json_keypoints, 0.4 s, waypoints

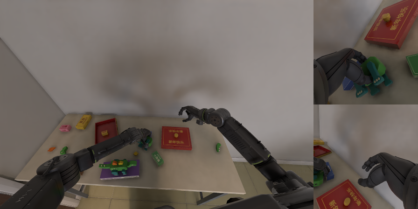R 509 -251 238, 21 42 -88, 95 12 29, 29, tips 12 18 105, 20 60 106, 6 61 105, -8 34 55, -18 33 50. L 524 -34 47, 0 3 -100, -76 65 2, 43, tips 13 -11 105, 19 -67 105, 5 -67 105, -8 -25 62, -17 -27 66. Base. Camera 131 -18 745, 70 -15 -70, -21 -98 0
{"right": {"points": [483.9, -302.2, 344.0, 485.9, -254.3, 231.3, 532.8, -248.5, 245.4], "thumb": [12.5, 18.4, 104.6], "index": [20.1, 60.0, 105.7], "middle": [5.6, 60.5, 105.0], "ring": [-8.4, 33.7, 55.2], "little": [-18.1, 33.1, 50.3]}, "left": {"points": [523.1, -37.2, 166.8, 499.5, -13.2, 47.4, 547.5, -54.4, 46.3], "thumb": [12.6, -10.9, 104.8], "index": [19.0, -66.7, 105.2], "middle": [5.2, -66.7, 104.8], "ring": [-7.9, -24.6, 62.2], "little": [-16.5, -27.2, 65.8]}, "base": [0.0, 0.0, 0.000]}

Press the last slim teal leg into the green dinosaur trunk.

{"right": {"points": [485.4, -302.7, 343.3, 487.4, -254.7, 230.7, 534.1, -248.9, 244.7], "thumb": [12.3, 18.1, 104.6], "index": [20.1, 59.9, 105.7], "middle": [5.6, 60.3, 104.9], "ring": [-8.4, 33.7, 54.5], "little": [-18.0, 33.2, 50.4]}, "left": {"points": [520.3, -38.4, 151.1, 502.9, -17.9, 31.7, 539.4, -49.3, 30.7], "thumb": [16.8, -53.7, 89.3], "index": [17.8, -44.6, 99.5], "middle": [5.0, -45.5, 97.6], "ring": [-8.0, -24.1, 61.8], "little": [-15.0, -28.0, 66.5]}, "base": [-0.1, -0.1, 0.000]}
